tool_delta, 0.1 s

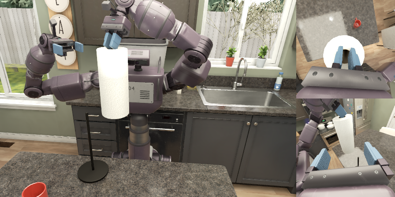R -341 140 890, 80 11 -59, -59 -1 -81, 94. L -136 101 747, -25 85 -46, -88 0 48, 18. Camera 1636, 1 39 92, 100 -2 0

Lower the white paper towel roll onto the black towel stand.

R500499499500500500500 L534545491496501506504
